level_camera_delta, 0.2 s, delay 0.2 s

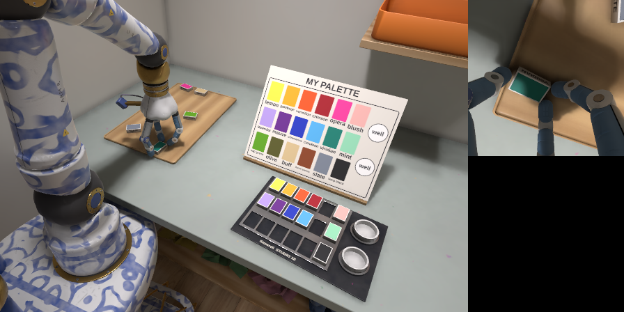R -172 518 675, 0 100 0, 49 0 87, 39, tips 0 -51 148, 14 8 147, -13 7 146. Base. Camera 540, 2 64 77, 100 -4 0

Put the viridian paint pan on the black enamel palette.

R500500500500500500480t500511498i497499500m503499500
